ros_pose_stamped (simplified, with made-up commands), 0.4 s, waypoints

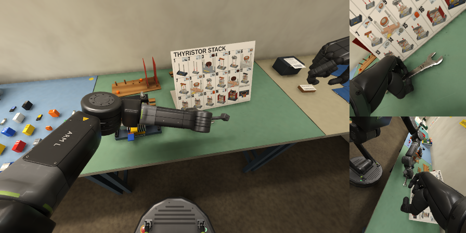R 407 -404 317, 0 0 -100, 0 100 0, 17, tips 17 25 107, 17 69 108, 6 44 75, -10 40 66, -21 39 59. L 503 -92 -3, 8 0 -100, -99 -15 -8, 4, tips 18 -32 106, 18 -60 108, 7 -44 69, -10 -40 62, -21 -39 55. Base. Head 0 48. Camera 104 -3 562, 62 0 -79, 0 -100 0
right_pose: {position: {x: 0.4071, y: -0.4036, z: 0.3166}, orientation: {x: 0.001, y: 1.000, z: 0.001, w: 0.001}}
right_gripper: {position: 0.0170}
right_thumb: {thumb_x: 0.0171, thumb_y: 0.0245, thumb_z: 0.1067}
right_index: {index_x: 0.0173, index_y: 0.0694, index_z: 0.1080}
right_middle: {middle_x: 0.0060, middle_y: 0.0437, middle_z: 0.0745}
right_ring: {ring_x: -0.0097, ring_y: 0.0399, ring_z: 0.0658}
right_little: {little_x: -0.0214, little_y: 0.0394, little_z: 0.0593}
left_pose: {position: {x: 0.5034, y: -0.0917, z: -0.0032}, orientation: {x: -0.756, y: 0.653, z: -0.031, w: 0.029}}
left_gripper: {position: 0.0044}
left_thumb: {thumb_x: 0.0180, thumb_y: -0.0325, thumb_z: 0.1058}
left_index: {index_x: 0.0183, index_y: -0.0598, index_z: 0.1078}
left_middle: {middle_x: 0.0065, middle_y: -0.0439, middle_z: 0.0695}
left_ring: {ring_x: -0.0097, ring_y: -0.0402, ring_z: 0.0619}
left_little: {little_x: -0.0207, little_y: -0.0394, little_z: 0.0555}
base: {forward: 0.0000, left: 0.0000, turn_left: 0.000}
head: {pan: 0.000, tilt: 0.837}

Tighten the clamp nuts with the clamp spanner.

right_pose: {position: {x: 0.4074, y: -0.4037, z: 0.3165}, orientation: {x: 0.001, y: 1.000, z: 0.000, w: 0.001}}
right_gripper: {position: 0.0171}
right_thumb: {thumb_x: 0.0176, thumb_y: 0.0237, thumb_z: 0.1064}
right_index: {index_x: 0.0173, index_y: 0.0693, index_z: 0.1081}
right_middle: {middle_x: 0.0060, middle_y: 0.0437, middle_z: 0.0750}
right_ring: {ring_x: -0.0098, ring_y: 0.0401, ring_z: 0.0652}
right_little: {little_x: -0.0212, little_y: 0.0395, little_z: 0.0594}
left_pose: {position: {x: 0.5035, y: -0.0914, z: 0.0328}, orientation: {x: -0.756, y: 0.653, z: -0.031, w: 0.029}}
left_gripper: {position: 0.0000}
left_thumb: {thumb_x: 0.0179, thumb_y: -0.0335, thumb_z: 0.1049}
left_index: {index_x: 0.0192, index_y: -0.0546, index_z: 0.1054}
left_middle: {middle_x: 0.0065, middle_y: -0.0439, middle_z: 0.0651}
left_ring: {ring_x: -0.0096, ring_y: -0.0407, ring_z: 0.0577}
left_little: {little_x: -0.0207, little_y: -0.0396, little_z: 0.0529}
base: {forward: -0.0001, left: 0.0000, turn_left: 0.000}
head: {pan: 0.002, tilt: 0.837}
